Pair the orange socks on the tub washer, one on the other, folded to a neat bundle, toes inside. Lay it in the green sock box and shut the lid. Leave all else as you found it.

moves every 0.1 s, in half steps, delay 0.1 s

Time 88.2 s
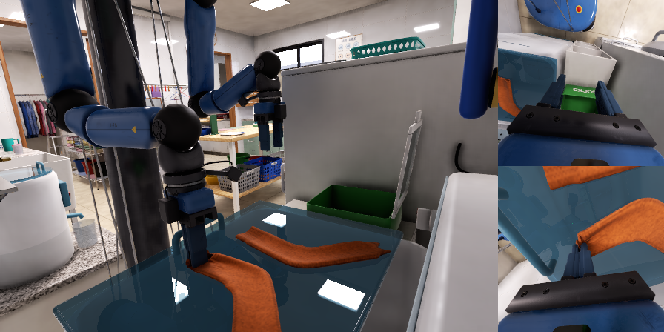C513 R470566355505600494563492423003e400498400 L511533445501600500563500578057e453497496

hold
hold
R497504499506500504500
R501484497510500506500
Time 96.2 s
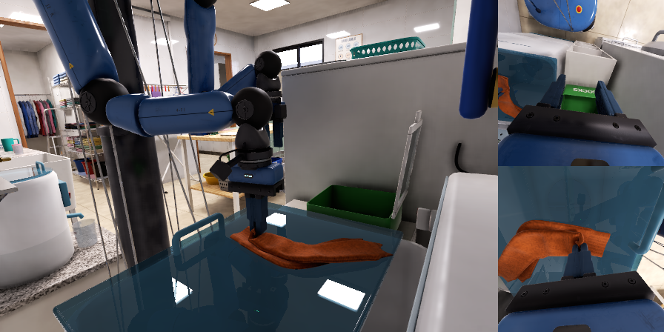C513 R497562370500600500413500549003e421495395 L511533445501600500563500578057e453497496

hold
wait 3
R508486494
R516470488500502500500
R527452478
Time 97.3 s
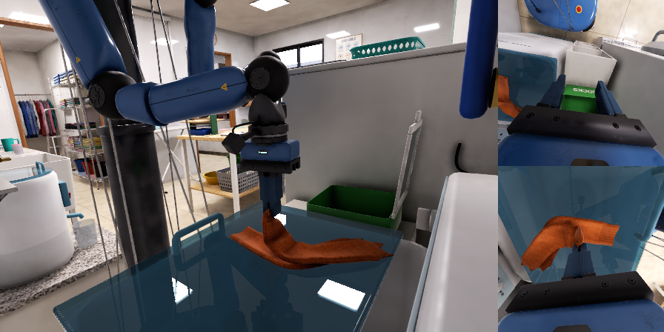C513 R507545363500600500415500552003e432490390 L511533445501600500563500578057e453497496

R548436470500506500500
R549436472500504500500
R551438473500504500500
R556440473500506500500
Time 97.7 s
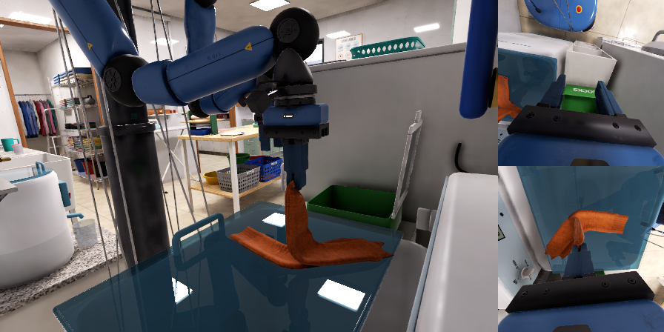C513 R517532357500600500417500555003e444483384 L511533445501600500563500578057e453497496

R559442474500506500500
R560446478500506500500
R563448479500506500500
R568450481499506498500
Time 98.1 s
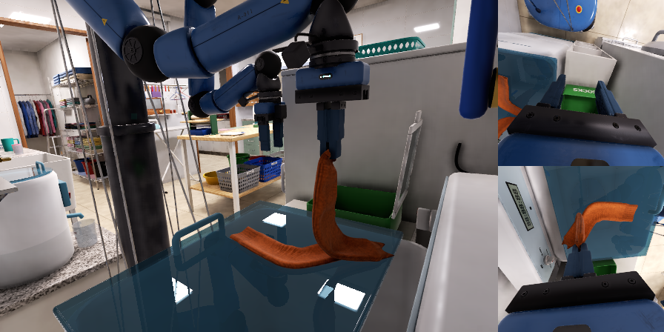C513 R530520352499600500419499559003e458470379 L511533445501600500563500578057e453497496

R568452481499506498500
R563450483500506500500
R557446484
R540452486
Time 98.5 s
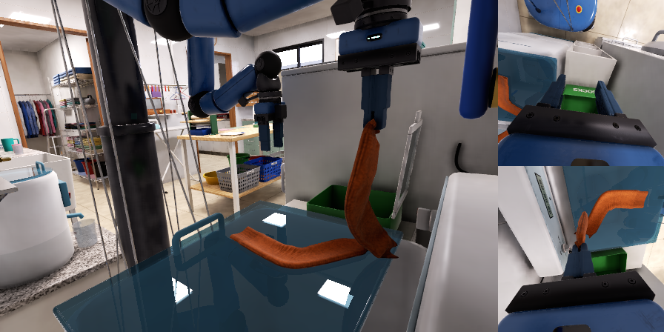C513 R544509348499600500422499563003e471451375 L511533445501600500563500578057e453497496

R522466490
R509482496
hold
hold
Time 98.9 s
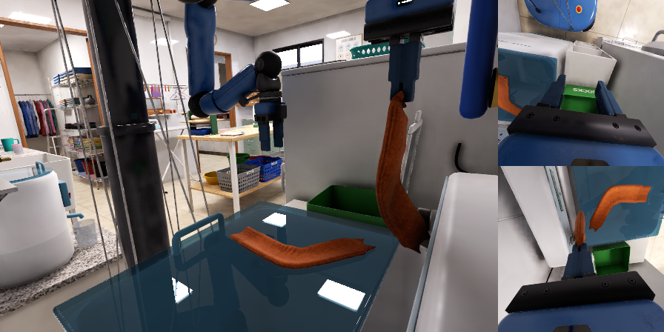C513 R549503346500600500422500563003e474445374 L511533445501600500563500578057e453497496

hold
hold
hold
hold
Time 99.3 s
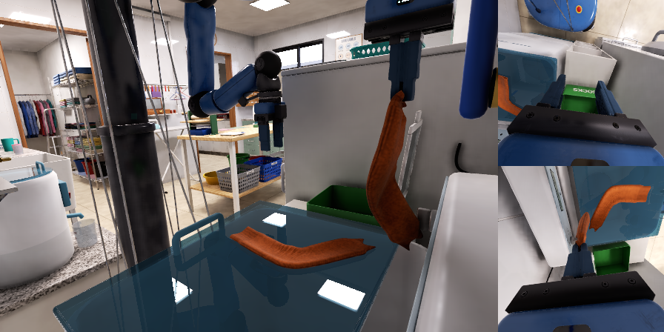C513 R549503346500600500422500563003e474445374 L511533445501600500563500578057e453497496

hold
hold
hold
hold
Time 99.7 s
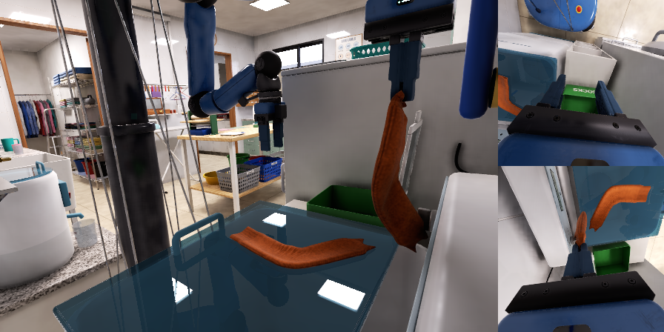C513 R549503346500600500422500563003e474445374 L511533445501600500563500578057e453497496

hold
hold
hold
hold
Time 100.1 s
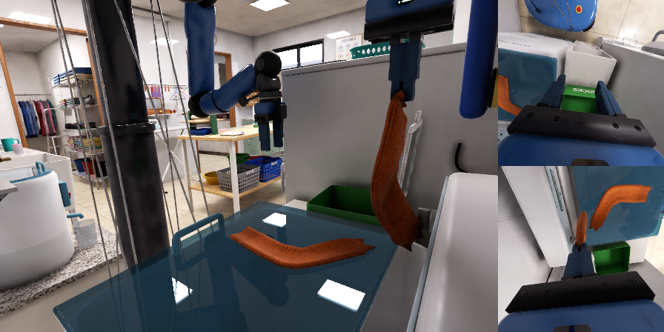C513 R549503346500600500422500563003e474445374 L511533445501600500563500578057e453497496

hold
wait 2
R488500508
R475500517500496500500
R465500524500494500500
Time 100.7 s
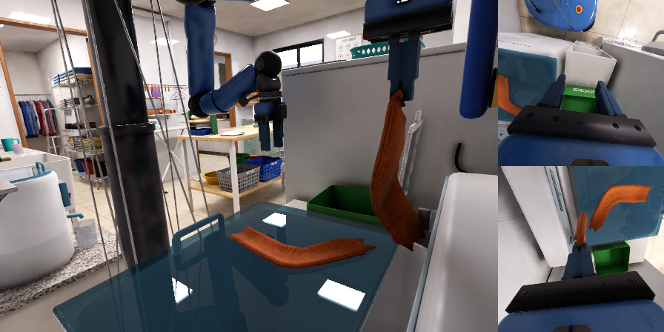C513 R547503347500600500422500562003e471451375 L511533445501600500563500578057e453497496

R461504525500494500500
R457526525500494500500
R452548521
R445556515501496502500
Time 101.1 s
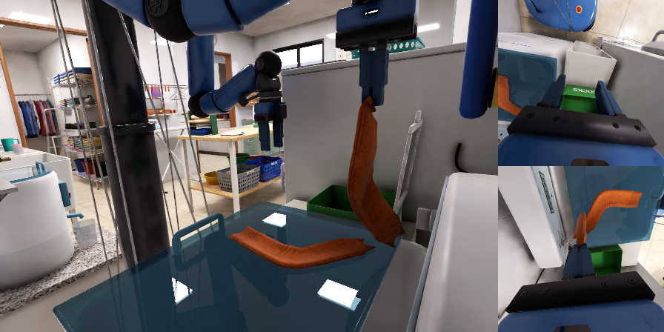C513 R537509353500600500419501559003e463465379 L511533445501600500563500578057e453497496

R437552512501494502500
R434552514500494500500
R434554514500492500500
R436556515500492500500
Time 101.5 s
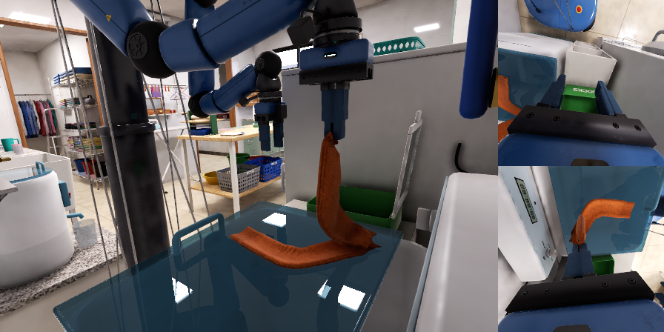C513 R523520356500600500416500555003e449479383 L511533445501600500563500578057e453497496

R442556517500494500500
R445560520501494502500
R449564522501494502500
R451564523500494500500
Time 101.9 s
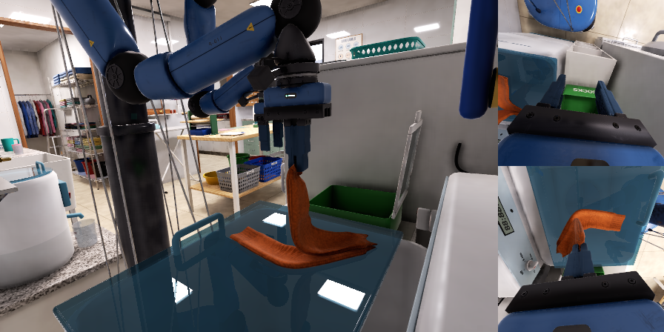C513 R511534360500600500414500551003e437487387 L511533445501600500563500578057e453497496

R456562523500494500500
R461558521500494500500
R466554521
R469550519500496500500
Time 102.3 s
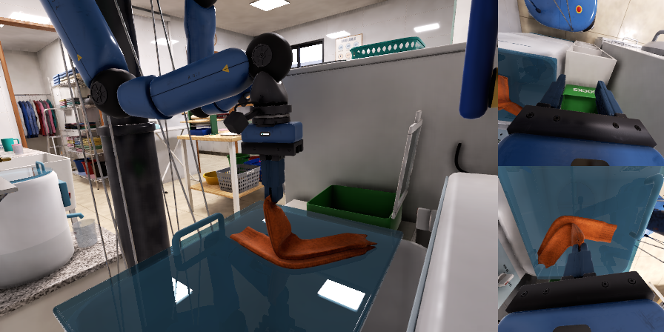C513 R502547365500600500412500548003e427492392 L511533445501600500563500578057e453497496

R474548519500496500500
R476546518500496500500
R476544518500496500500
R478538515
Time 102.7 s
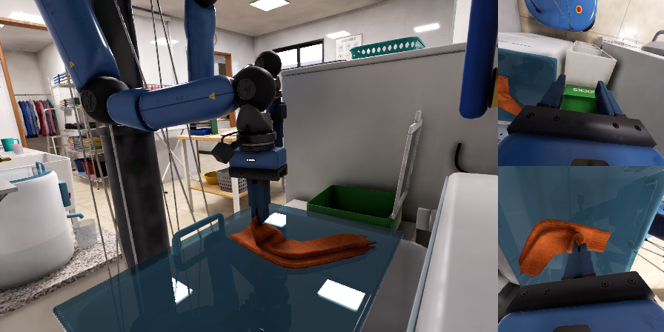C513 R496557369500600500411500545003e421495394 L511533445501600500563500578057e453497496

R483530510500498500500
R492516506
hold
hold
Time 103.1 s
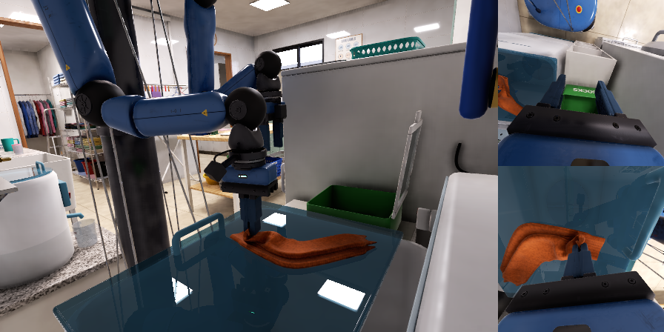C513 R494561370500600500410500544003e418495395 L511533445501600500563500578057e453497496

hold
R498500501
R495500503
R490500507
R490500507
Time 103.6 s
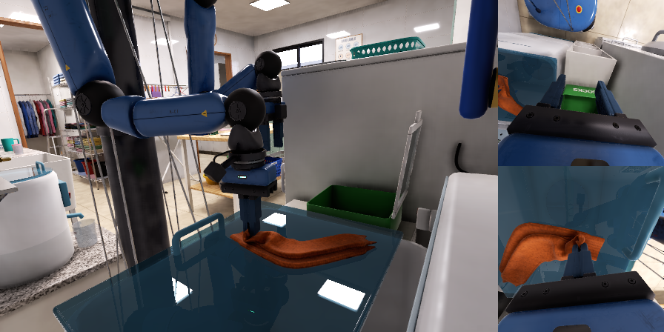C513 R493562371500600500410500544003e417496396 L511533445501600500563500578057e453497496

R492500506
R494500505
hold
hold
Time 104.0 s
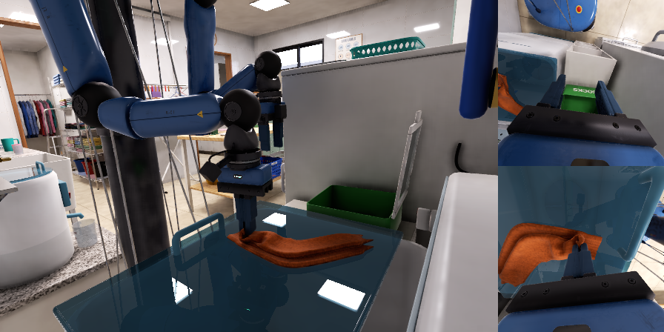C513 R491562372500600500410500544003e416496396 L511533445501600500563500578057e453497496

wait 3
R500498500500498500519
hold
hold
R500500500
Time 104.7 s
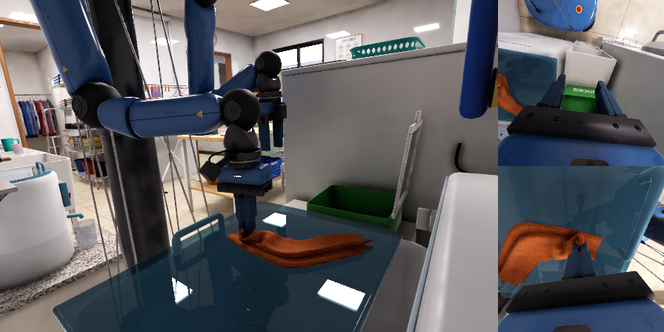C513 R491562372500600500410500544003e416496396 L511533445501600500563500578057e453497496

hold
hold
hold
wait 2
R488500508
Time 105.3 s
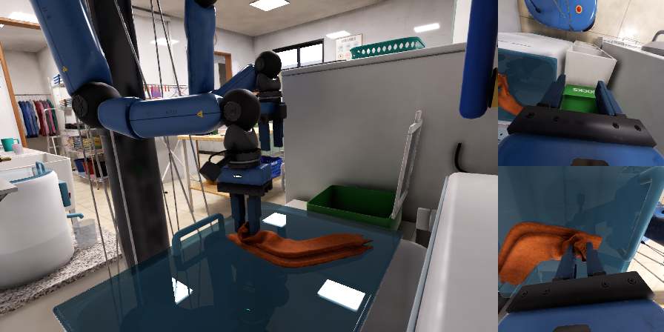C513 R491562372500600500410500544022e416496396 L511533445501600500563500578057e453497496

R475502517
R465494524 L503498488500502500500
R461482525 L510494471497506499500
R472456516 L520492448496512500500
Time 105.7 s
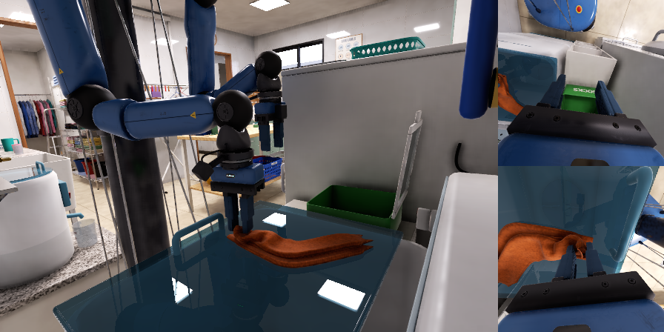C513 R485560376500600500410500544022e408497399 L512533442501600499564500576057e456498494

R487430500499500498500 L529490426495516498500
R481424469496500497500 L538488409495520498500
R464432438495500498500 L541486401493522499500
R450438418494500496500 L541484396494524501500
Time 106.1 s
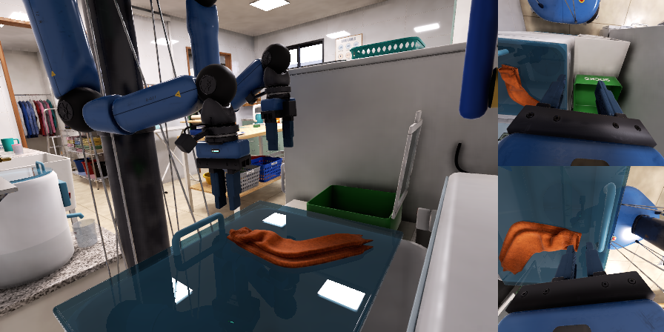C513 R479545371502600497410503544022e404498400 L520530423501600495575503566057e468498482

R444442410493500495500 L540482394496524502500
R443446408490500494500 L539482397499522503500
R443446408490500494500 L539484397503522505500
R443446408490500494500 L542484398503522507500
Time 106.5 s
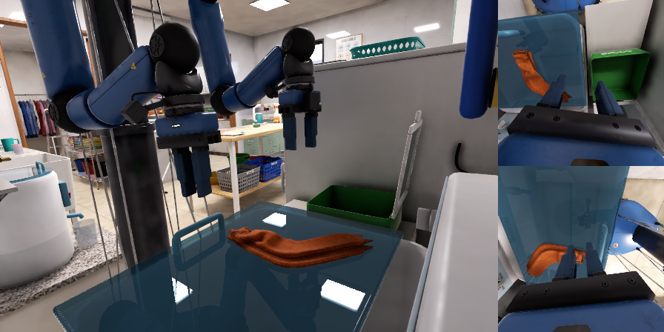C513 R468534353507599492410509543022e400498400 L528527403498600494584505554057e483493463

R444446407489500496500 L542484398503522507500
R448450414489500496500 L542484398503522505500
R452456423491502495500 L541484396500524504500
R463466440494502496500 L538484402497522504500
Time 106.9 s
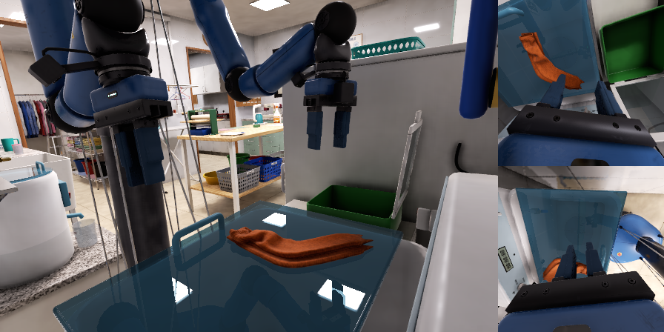C513 R455522333511598485411517543022e402498396 L538524377492600498593509536057e497480442

R475476461 L534486413496518502500
R486488480497500499500 L527490436496514500500
L518494458497510499500
L510496480498506501500
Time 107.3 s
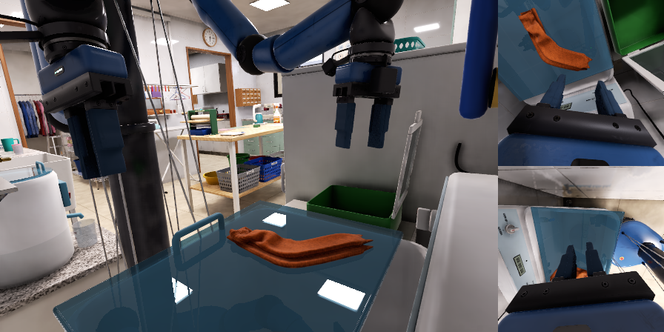C513 R452519327513598484411519543022e402498394 L544522363490599498596510526057e504466429

L504498494
hold
hold
hold
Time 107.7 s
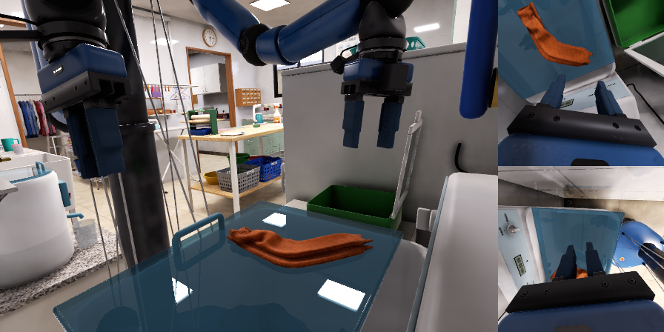C513 R452518327513598483411519543022e402498394 L545521362490599497596511524057e505465428

R500506500 L498506501
R500518500e500518500 L500518500e498520501
R500532500e501536497 L500532500e500536500
R500542500e502544499 L500542500e500544500
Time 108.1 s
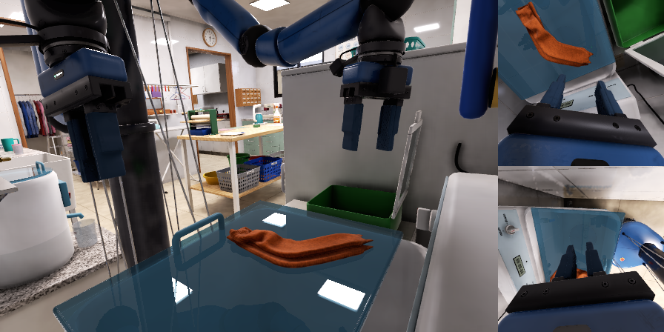C513 R452522327512598483411519543022e402502394 L544525362490599497596511524057e505469429

R500550500e497542504 L500550500e500542500
R500548500e497542504 L500548500e498542501
R500542500e500542500 L500544500e500542500
R501538502e502542499 L500538500e500542500
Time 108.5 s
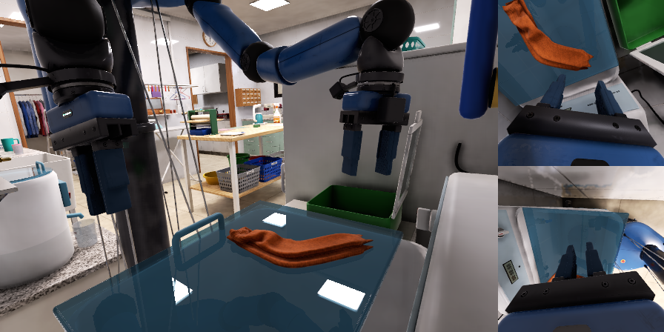C513 R452532327512598483411519543022e402511395 L545535361490599497596511524057e505478428

R499540503e500542500 L500540500e498542501
R498540501e500542500 L500540500e498542501
R500542500e500542500 L500540500e498542501
R500542500e500542500 L500542500e498542501
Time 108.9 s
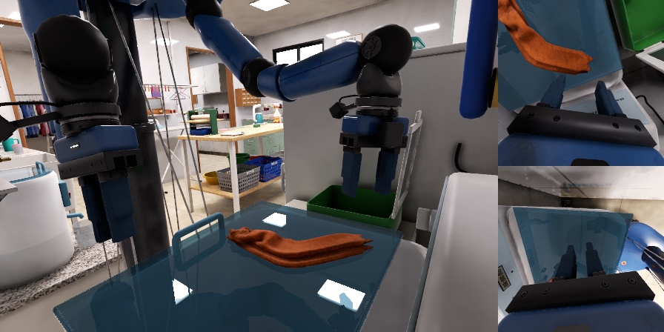C513 R452541327512598483411519543022e402520395 L545544362490599497596511524057e505488428

R500536500e501542497 L500538500e498542501
R500524500e504536494 L500524500e500538500
hold
hold
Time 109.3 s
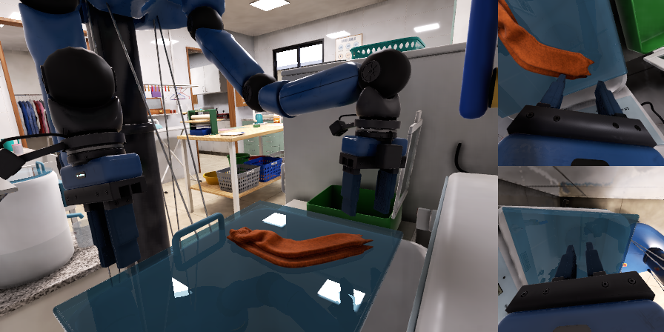C513 R452548327512598483411519543022e403528394 L545551361490599497596511524057e505495428

hold
R498502501 L499502503
hold
L498502501
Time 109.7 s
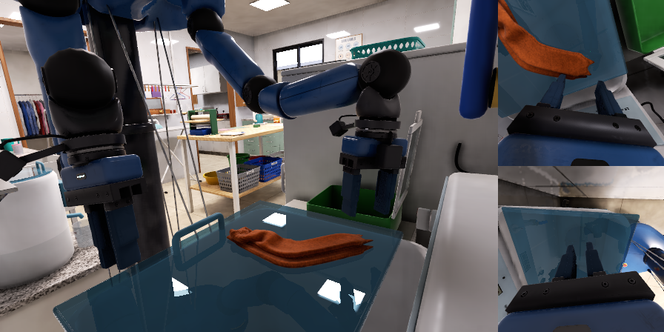C513 R452548327513598483411519543022e402527394 L545551362490599497596511524057e505495428

L492508506500496500500
L486518513500492500500
L486536513500492500500
L487550511500494500500
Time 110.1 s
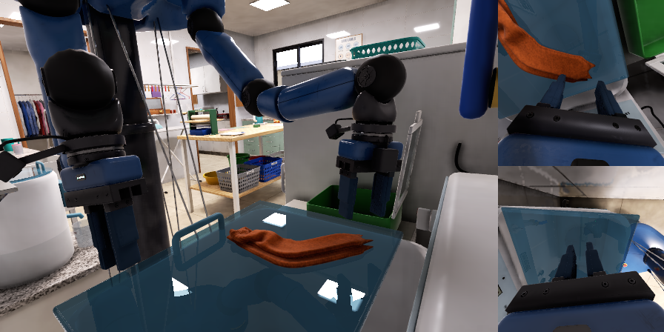C513 R452548327512598483411519543022e402527394 L542555364490599497595511529057e503498431

L492554506500496500500
L497550504
L500538500
L500528500
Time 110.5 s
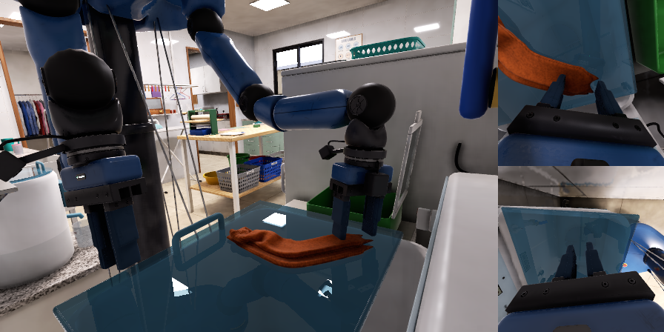C513 R452548327512598483411519543022e402527394 L541565364490599497595511530057e502499431

L500516500
L499516503
hold
hold
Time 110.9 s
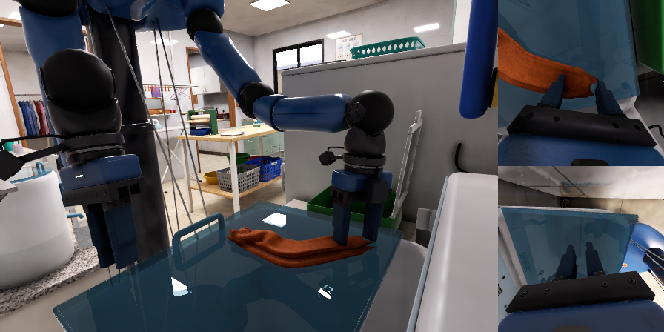C513 R452548327513598483411519543022e402527394 L542566364491600497595509530057e502499431

L499516503499500503490
L499516503499500503490
L499516503499500503490
hold
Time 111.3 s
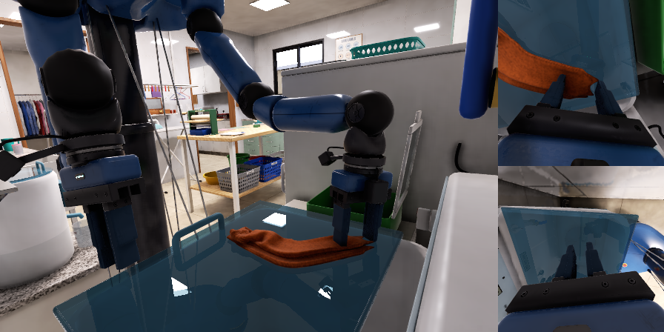C513 R452548327513598483411519543022e402527394 L542566364492600497595508531047e502499431

L496516502500500504490
L496514502500500504490
L495514503499500503490
L497514504499500503490
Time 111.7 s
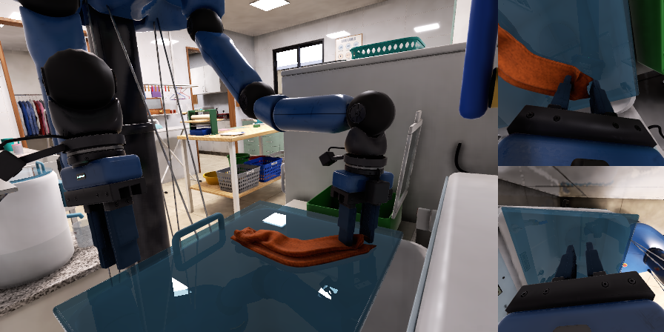C513 R452548327513598483411519543022e402527394 L542566364492600497595509531027e502499431

L497514504499500503490
L497514504499500503490
L497514504499500503491
L497514504501500502491
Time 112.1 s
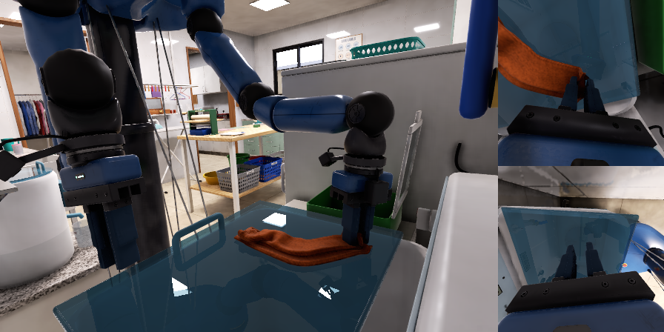C513 R452548327513598483411519543022e402527394 L541566364491599496595510531008e502499431

L500514504501500502495
hold
hold
hold
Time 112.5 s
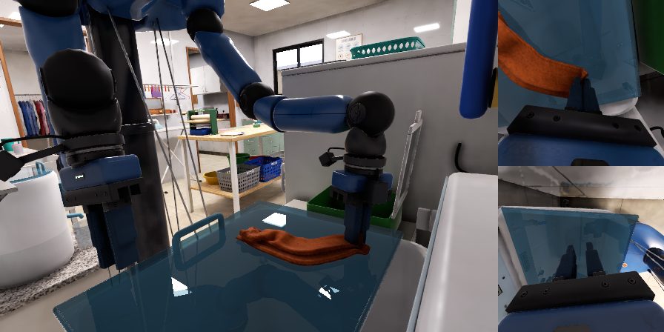C513 R452548327513598483411519543022e402527394 L541566364490599496595511530005e502499431

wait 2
L497498504
L492480502504502498500
L482458495502510495500
L469444490502518490500
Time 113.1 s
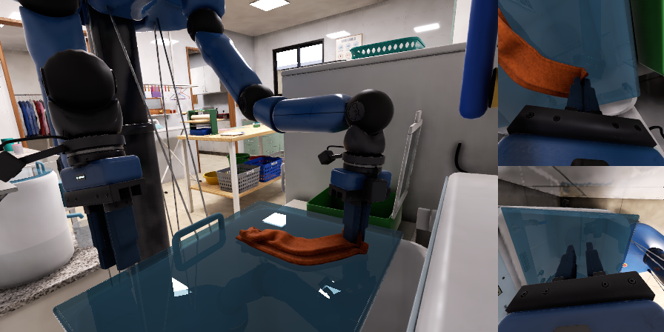C513 R452548327512598483411519543022e403527394 L540563364491600497595510529005e500501432

L454446491503526488500
L444454489503536488500
L440474486501544488500
L441494484501546488500
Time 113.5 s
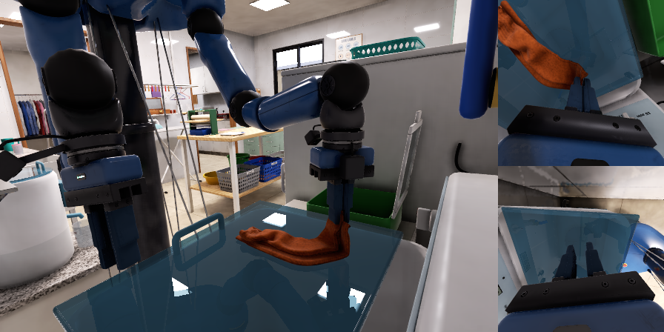C513 R452548327513598483411519543022e402527394 L528552361501600500600499502005e492505432

L449516487499538483500
L462530489498528477500
L473532495495520476500
L483524497495512480500
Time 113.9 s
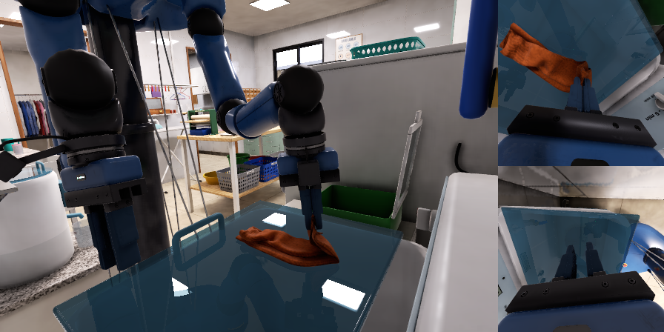C513 R452548327512598483411519543022e402527394 L520557359514599498597486481005e483510435

L491514500497506490500
hold
hold
hold
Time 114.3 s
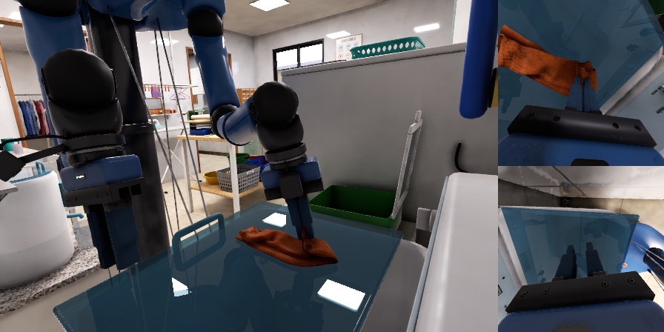C513 R452548327513598483411519543022e402527394 L518559359520598495595479477005e481511437

L500500500500500500540
L500500500500500500540
L500500500500500500540
L500498500499500498540
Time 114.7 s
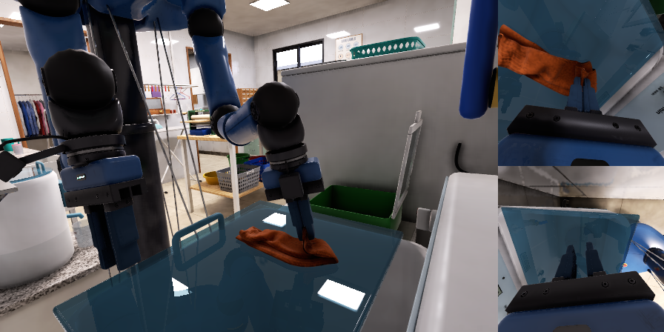C513 R452548327513598483411519543022e402527394 L518559359520598495595479477020e481511437

L500498500499500498532
hold
hold
hold
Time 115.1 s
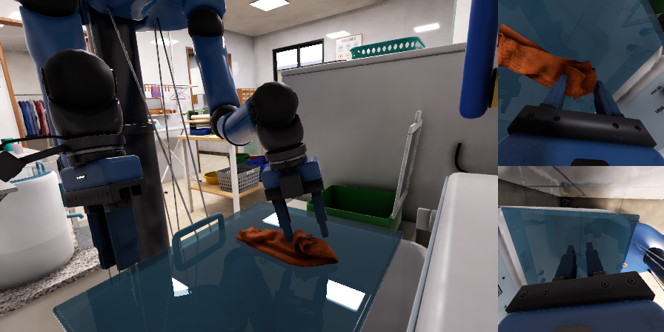C513 R452548327512598483411519543022e402527394 L518559358521598495595479477052e481512437

hold
hold
L498502501501500502500
L490502503503500510500
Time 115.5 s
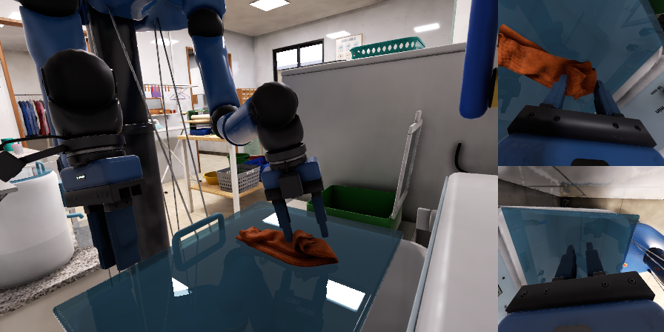C513 R452548327513598483411519543022e402527394 L518559359520598495595479477052e481511437

L482502504505500520500
L469504510508500525500
L456506514507500528500
L448502521504502518500
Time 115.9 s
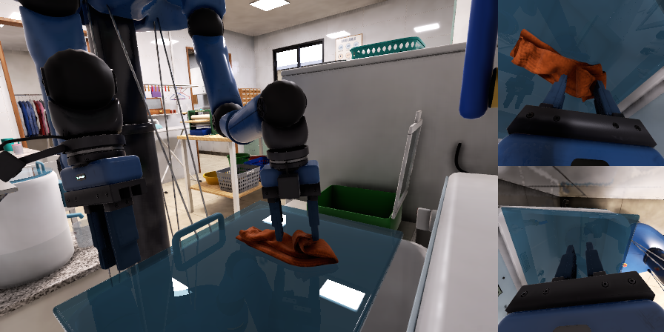C513 R452548327512598483411519543022e402527394 L510560361501600500597499477052e483510436

L445496524502506504500
L445482529497522495500
L445470533496538491500
L449466533496544491500
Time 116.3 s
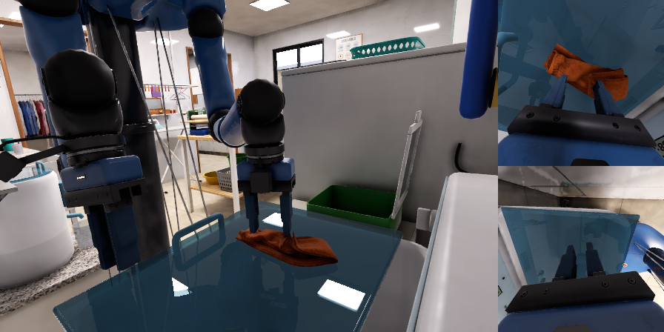C513 R452548327513598483411519543022e402527394 L499557367504600498592495461052e476516443

L456466528496544491500
L468474522497534495500
L480484514498522496500
L490492507501510497500
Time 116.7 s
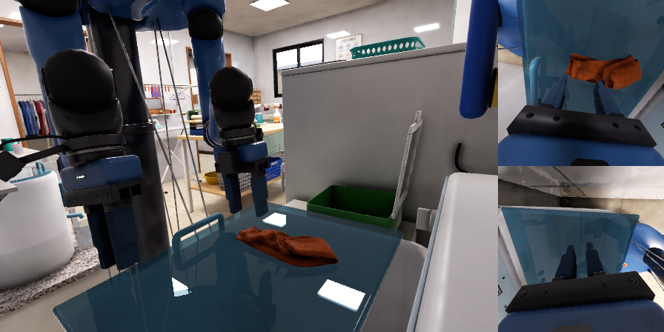C513 R452548327513598483411519543022e402527394 L492551372508599493579489439052e472520449

hold
L499500498500500500500
hold
L501502502
L501508511500502500500
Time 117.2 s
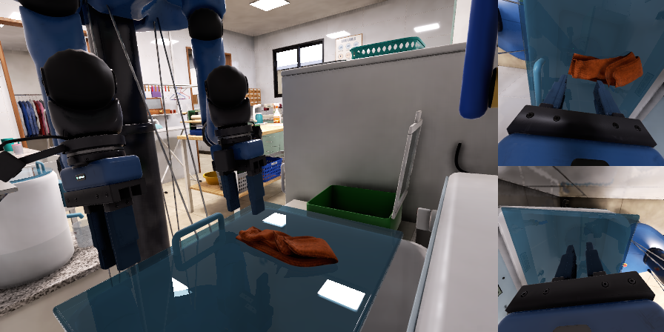C513 R452548327513598483411519543022e402527394 L491551372509599493578489438052e472520449

L500518518500504500500
L498538519500504500500
L499552516500504500500
L498554510
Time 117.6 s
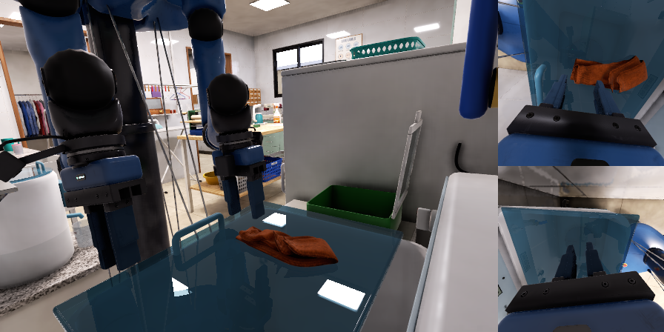C513 R452548327513598483411519543022e402527394 L491557375508599493576489436052e471522455

L499548503
L500540500
L500528500
L500514500
